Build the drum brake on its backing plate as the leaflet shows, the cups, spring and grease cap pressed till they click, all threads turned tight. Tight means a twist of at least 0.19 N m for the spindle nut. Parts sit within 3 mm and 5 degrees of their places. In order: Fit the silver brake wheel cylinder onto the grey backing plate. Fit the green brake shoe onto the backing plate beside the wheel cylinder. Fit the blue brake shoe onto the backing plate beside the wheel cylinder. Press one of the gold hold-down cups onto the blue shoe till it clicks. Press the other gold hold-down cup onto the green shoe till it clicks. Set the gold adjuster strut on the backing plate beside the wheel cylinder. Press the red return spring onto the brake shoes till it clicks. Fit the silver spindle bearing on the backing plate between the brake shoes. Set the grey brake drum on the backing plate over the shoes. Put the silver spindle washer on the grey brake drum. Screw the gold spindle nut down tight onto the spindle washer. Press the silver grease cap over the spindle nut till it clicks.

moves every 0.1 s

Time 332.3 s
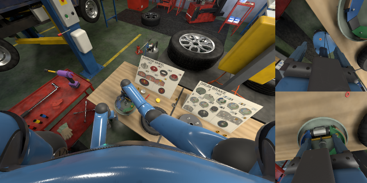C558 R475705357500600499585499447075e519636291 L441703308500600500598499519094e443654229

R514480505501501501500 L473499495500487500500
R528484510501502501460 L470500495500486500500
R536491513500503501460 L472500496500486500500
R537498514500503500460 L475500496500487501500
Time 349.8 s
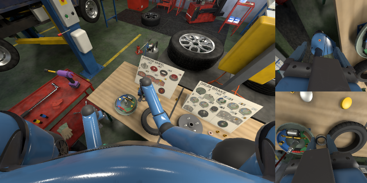C558 R507692349499600500597501474039e538649277 L423703305500600501588499548094e449654230

R462488500500507501500
R459489500500508500500
R456490499500509500500
R459493499500509501500
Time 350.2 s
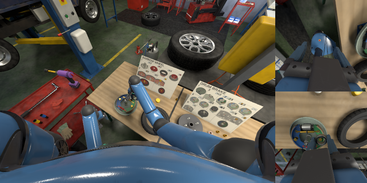C558 R488687349499600500592501462039e530646281 L423703305500600501588499548094e449654230

R464497499500508501500
R464501499500508500500
R462503499500509500500
R468504499500508500500
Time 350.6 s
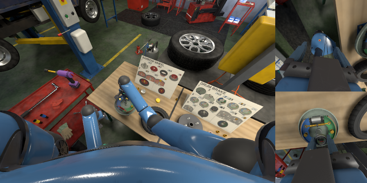C558 R472688349500600499587500450039e521641285 L423703305500600501588499548094e449654230

R478503498500506500500
R490502499
hold
R501499500
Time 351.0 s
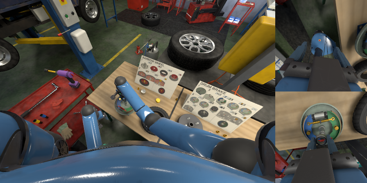C558 R468689349499600500585500447039e518639286 L423703305501600501588499548094e449654230

hold
hold
hold
R502507499
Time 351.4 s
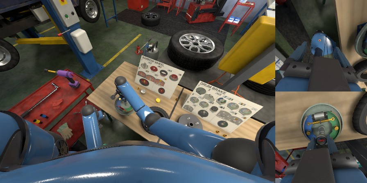C558 R468689349499600500585500447039e518639286 L423703305501600501588499548094e449654230

R504515499
R504517499
R502515500
R500514500
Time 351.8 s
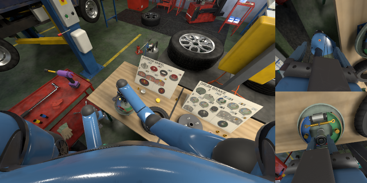C558 R469697348499600499585500447039e519640286 L423703305500600501588499548094e449654230

R500513500
R500513500
R500515500
R500516500
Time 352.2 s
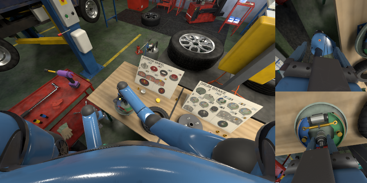C558 R470703348500600499585500447039e519640286 L423703305501600501588499548094e449654230

R500516500
R500514500
R500511499
R500506499
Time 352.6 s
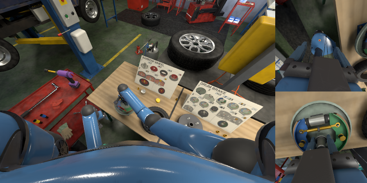C558 R470709348500600499585500447039e518639286 L423703305501600501588499548094e449654230

hold
R500501500
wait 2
R500501500500500500510
R500501500500500500508
hold
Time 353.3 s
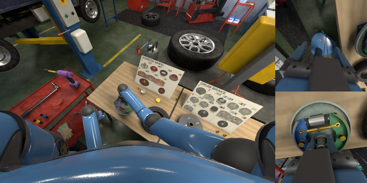C558 R470709348500600500585500447043e518639286 L423703305501600501588499548094e449654230

hold
hold
hold
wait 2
R500494500
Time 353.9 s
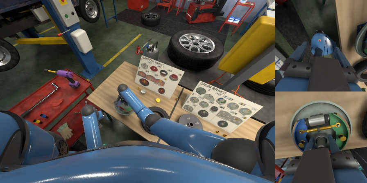C558 R470709348500600500585500447047e518639286 L423703305501600501588499548094e449654230

R500484500
R500474500
R500466500
R505465499500499500500
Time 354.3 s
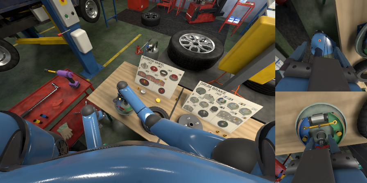C558 R470699348499600500585500447047e519640285 L423703305501600501588499548094e449654230

R514467499501496501500
R525477498502493501476
R534490498503490502500
R537500497503489502500
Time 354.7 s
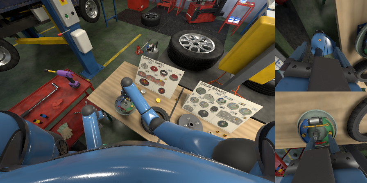C558 R479689348497600503590504456047e526645281 L423703305501600501588499548094e449654230

R533504498502490501500
R531506498502491501500
R532508498503491502500
R529507498504492502500
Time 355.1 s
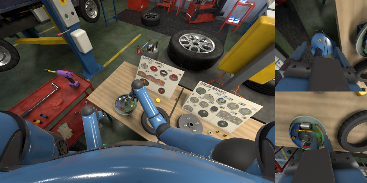C558 R494691347493600506595508470023e535650274 L423703305501600501588499548094e449654230

R522505498503494501500
R514503499501496500500
R506501500
hold
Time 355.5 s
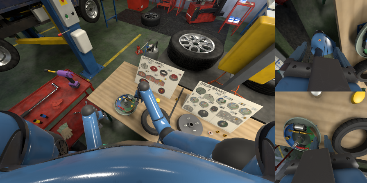C558 R500693347491599508597510476023e538651271 L423703305500600501588499548094e449654230

hold
hold
B500499500
B495496500
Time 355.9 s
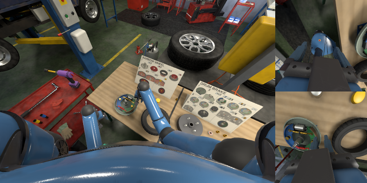C558 R501693346492599508597510476023e539651271 L423703305501600501588499548094e449654230

B485490499
B475484499
B467478499
B462474498
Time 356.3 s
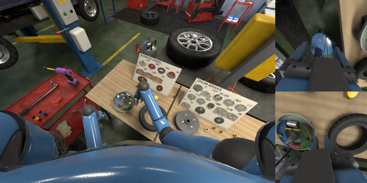C558 R501693346492599508597510476023e539651269 L424703304501600500588499548094e450654228

B459473498
B459473499
B462475499
B468479498
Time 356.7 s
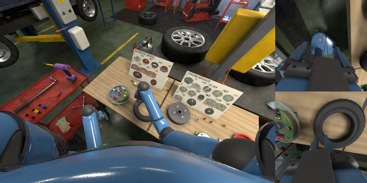C558 R500692347492599508597510476023e538651272 L423702306500600501588499548094e448654231

R498501502500500500500 B476484499
B486490500
hold
hold
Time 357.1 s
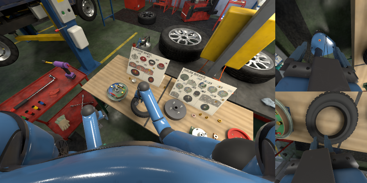C558 R500692347491599509596511476023e537652272 L423702306500600501588499548094e448654232

hold
hold
R501499499
hold
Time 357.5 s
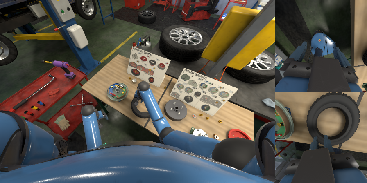C558 R501693346492599508597510476023e539651270 L423703305501600501588499548094e450654229

hold
hold
hold
R496489506506499500500 L512500504500505499500
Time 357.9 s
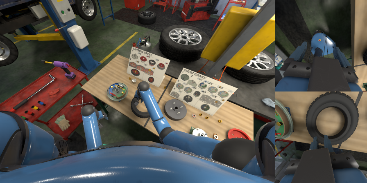C558 R500693347492599509597510476023e538652271 L423703305500600501588499548094e449654230

R493477509513497500500 L526500506501510497460
R492471509515496500500 L532499505501511497460
R493470509516496500500 L534498505501512497460
R494468510517496500500 L540499507501514496500
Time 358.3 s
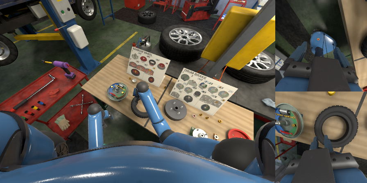C558 R497681351490595529598515484023e538652268 L436702308504600502594495533090e446654229

R494467512517497499500 L544499509502516495460
R495467512516497499500 L544499509502516495460
R497467511516496499500 L541499509502515496462
R500466510516496499500 L540499509502515496500
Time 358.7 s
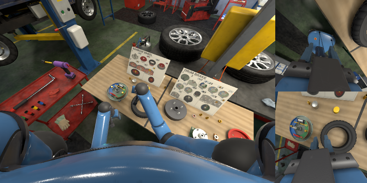C558 R495666355489585551598517493023e539653264 L455702311510599502599490510049e442655231

R503463510516496498500 L541499509503515495500
R506464509515497498500 L544499509503516495500
R508466507513497498500 L547498509504517495500
R513464508513496497500 L547498510504517495500
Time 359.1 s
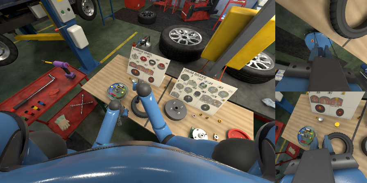C558 R497651359488572568599514502023e539654263 L474702316517598503597484485023e440656238

R520461509514496496500 L545498510504516496500
R527460508513496495500 L541499510504514496500
R534462506511496495500 L538499509504513496500
R540467504508496494500 L541498509504515496500
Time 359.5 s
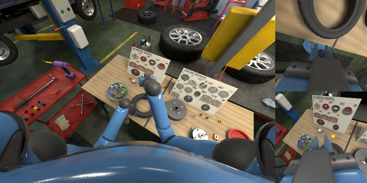C558 R509633363488559580599506511023e542654263 L492702319523597505591480463023e443656246

R544473503506496493500 L545498509505516496500
R548482503503497492500 L542498508505515496500
R551491502500497492500 L537498507504513497500
R551501500498497492500 L539498509505513496500
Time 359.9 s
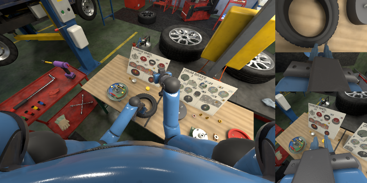C558 R530625364489556582598494517023e546654266 L510701323529596505579479442023e448656255

R549509498496497491500 L544499509506515496500
R544515497494497492500 L547498509506516496500
R538518497494497493500 L548498510507517496500
R532521497494497494500 L543498509506515496500
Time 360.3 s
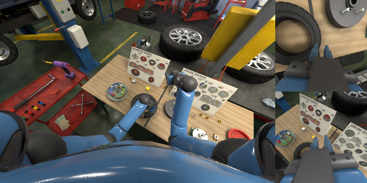C558 R549631363492563577596484523023e552654265 L531701327535593506561482423023e457654264

R528524496494498494500 L537498507506513497500
R526524495494498495500 L538498508507513497500
R524525495494497496500 L541498509507514497500
R524529494493497496500 L543498509507514497500
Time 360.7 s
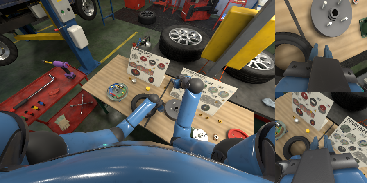C558 R561642361494570571593479529023e554655262 L548700331541591507543488410023e467650271

R525533493492496496500 L542498508507514497500
R525536492492496496500 L538498507507513497500
R523537491492495497500 L533499507506511497500
R519533491493495498500 L526499505505508497500
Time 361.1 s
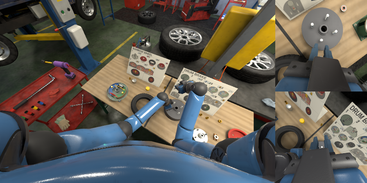C558 R572657358493579561590478538023e555655258 L565700334546589507524496403023e478644278

R516529491494496499500 L519498504504506498500
R517534489494495500500 L510499502
R520539487493494501500 L503499501501501500500
R518536487493494501500
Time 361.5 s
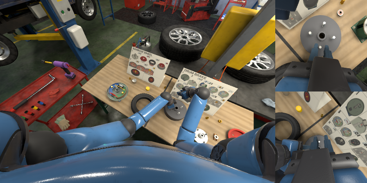C558 R580673353488584553586483547023e556655256 L571700336547588508518499402023e482641280

R515530488494494501500
R515531487495493503500
R516534485494493504500
R516535484494493505500
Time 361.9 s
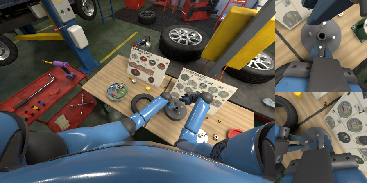C558 R587688347479588543581491557023e558655256 L571700336547588508518499402023e482641280

R516533484495492505500
R512526487497494504500
R508516491498496503500
R504507495
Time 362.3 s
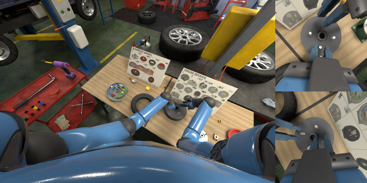C558 R592699342469588536576500565023e561655258 L571700336547588508518499402023e481641280

hold
hold
hold
R500500500
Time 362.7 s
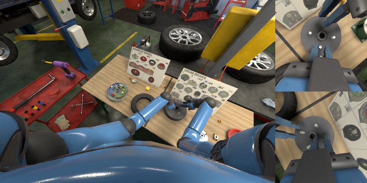C558 R593700342469588536576500565023e562655258 L571700336547588508518499402023e482641280

hold
R502505499 L501505499
R504514498 L502515499
R504520498 L502520500
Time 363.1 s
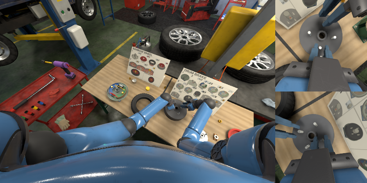C558 R594704341469588536576500565023e562655258 L571704335547588508518499402023e482641280

R503521499 L501521500
R502519499 L501519500
R500515499 L500515500
R499510499 L499509500
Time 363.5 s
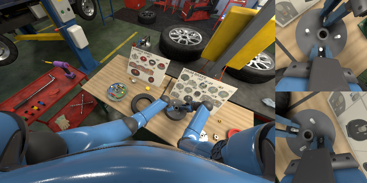C558 R594712341469588536576500565023e562655258 L571712335547588508518499402023e484639281

hold
hold
R500500500500500500477 L500500500500500500477
R500500500
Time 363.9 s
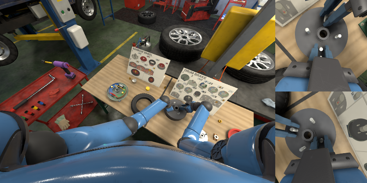C558 R594712341469588536576500565021e562655258 L571712336547588508518499402022e484639282

hold
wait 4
L500500499500500500500
L500499499
R500498500 L500498500
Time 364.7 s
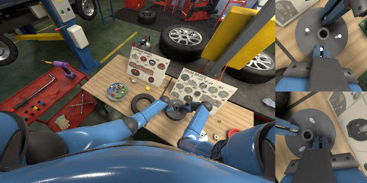C558 R594712341469588536576500565011e562655258 L571712335547588509518500402011e484639281

R500497500 L500497500
R500496500 L500496500
R500494500 L500494500
R500492500 L500492500
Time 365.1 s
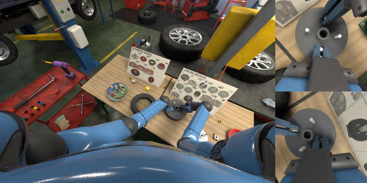C558 R594712340469588536576500565011e561655257 L571712335547588509518500402011e483639281

R500490500 L500491500
R500488500 L500488499
R499486499 L500487499
R499485498 L499485498
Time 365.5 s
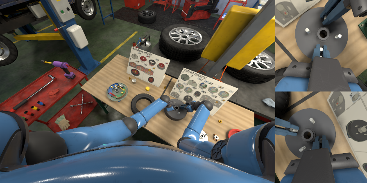C558 R594711340469588535576501566011e561654257 L571710335547588508519499402011e483639280

R498484497 L499485497
R499484497 L498480497
R499479497 L498480498
R501481498 L499483499
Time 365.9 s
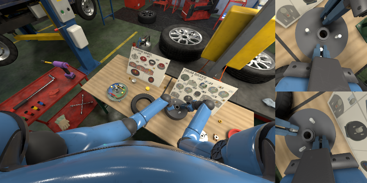C558 R594706340468588535576501565011e561654257 L571706335546588508518499402011e482640279

R500487498 L498488498
R499491497
hold
hold
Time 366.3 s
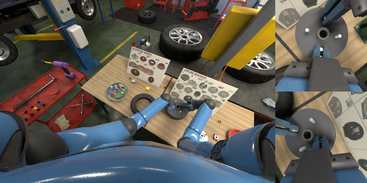C558 R594705340469588535576500565011e561654257 L571704335547588508518499402011e482640279

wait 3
R498491496
R497490495
hold
R497491496501500501500
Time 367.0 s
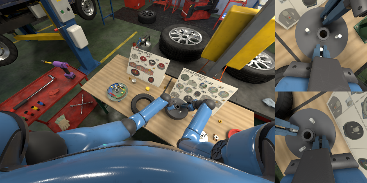C558 R594704340470589535576500565011e560655256 L571704335547588508518499402011e481641279

hold
hold
R487485500 L488487502
R476478504 L477480506
